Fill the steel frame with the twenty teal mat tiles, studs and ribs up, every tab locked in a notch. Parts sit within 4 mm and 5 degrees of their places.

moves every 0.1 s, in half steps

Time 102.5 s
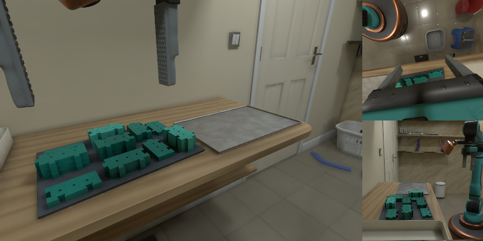C521 R486509293500600500418500443110

R503498499500500500460
R503498502500500500460
R503500509500500500463
R503506531
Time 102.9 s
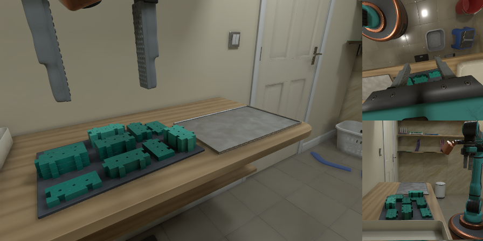C521 R486510294500600500418500443065

R501516559
R499532589
R498544615
R497558630
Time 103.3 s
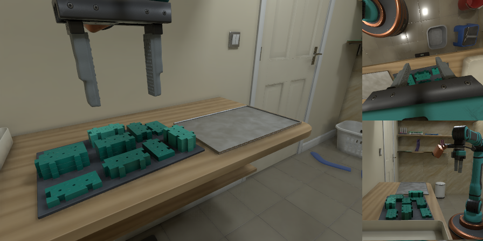C521 R485515308500600499418500443065

R497568637502498501500
R498576640
R496582641
R497586643
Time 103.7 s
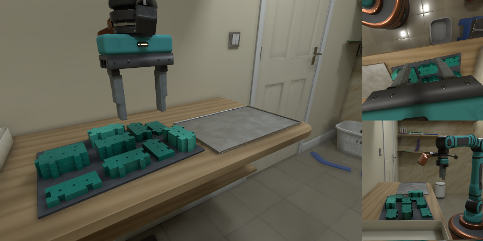C521 R484529334500600499418500442065

R498590641
R498588641
R496588640
R496582637502498501500
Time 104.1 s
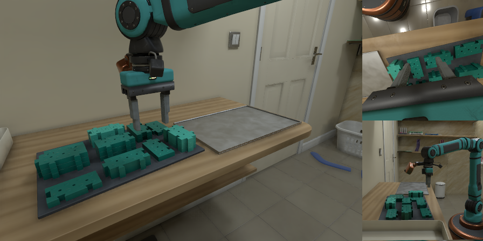C521 R483547363500600499418500442065

R498578631
R500566610
R500556582
R499542549
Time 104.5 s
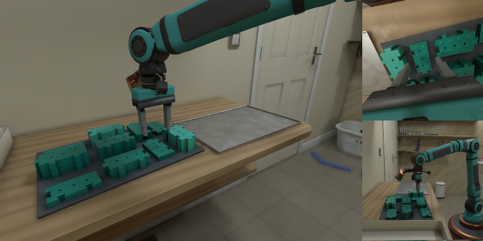C521 R482560381500600499419499442065

R500530524
R501516508
hold
hold
R503498500
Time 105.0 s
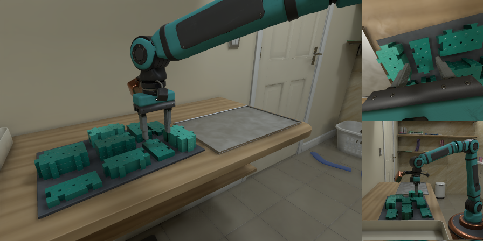C521 R482563383500600500419500442065

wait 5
R503494500
R504494498
hold
hold
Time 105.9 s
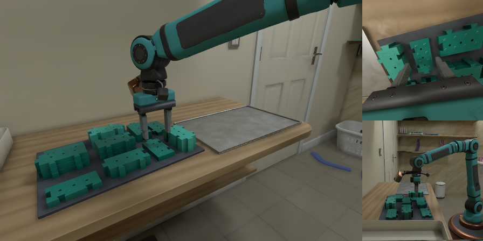C521 R482563383500600500419500442065

hold
R502506501
R502514501
R502526501
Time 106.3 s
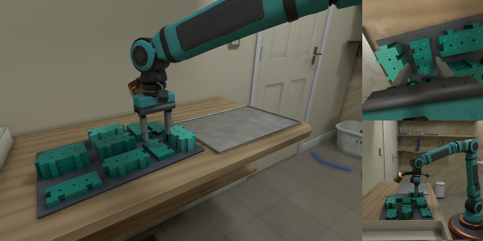C521 R482565383500600500419500442065

R503532500
R503534500
R500534500
R500530500
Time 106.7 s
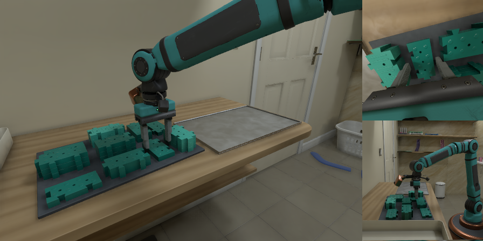C521 R482571383500600500419500442065

R503528500
R503518500
R503510500
hold
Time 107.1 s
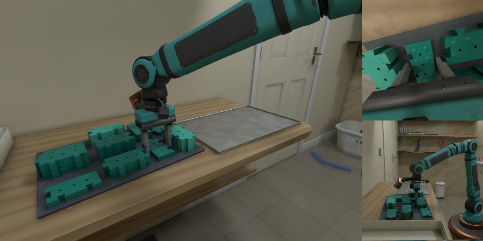C521 R482575383500600500419500442065

R503500500
R503498500500500500482
hold
hold
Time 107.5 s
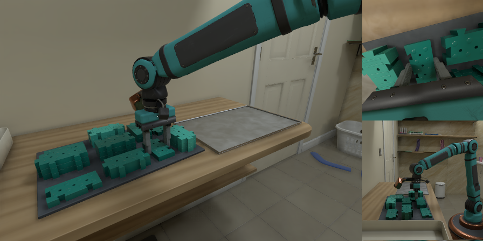C521 R482575383500600500419500442055

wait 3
R503484500500500500490
R503470500
R503448500
R503434502500504500500
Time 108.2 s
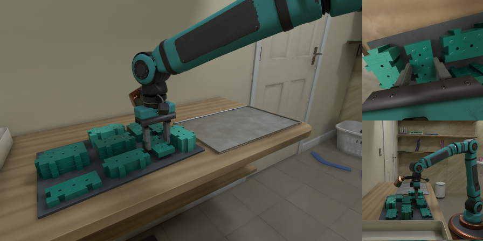C521 R482571383500600500419500442055

R508430516500514500500
R517436532500526500500
R529456558500548500500
R538474579500566500500
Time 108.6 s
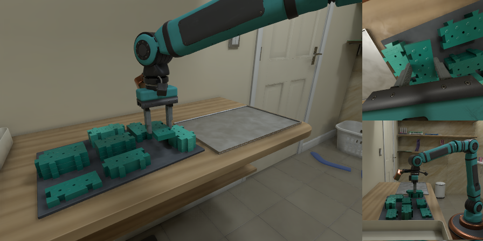C521 R485560389500600500411500455055

R545488598500582500500
R549494607501588498500
R550496609502592498500
R551500612502592498500
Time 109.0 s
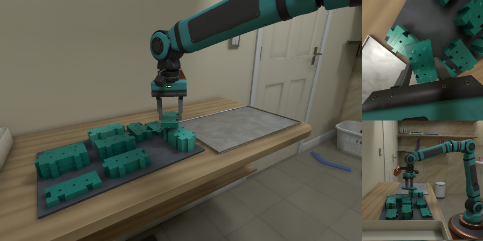C521 R493559407500600499400500508055

R551502612502592500500
R551508611500592500500
R549520607500590500500
R546530598501582497500
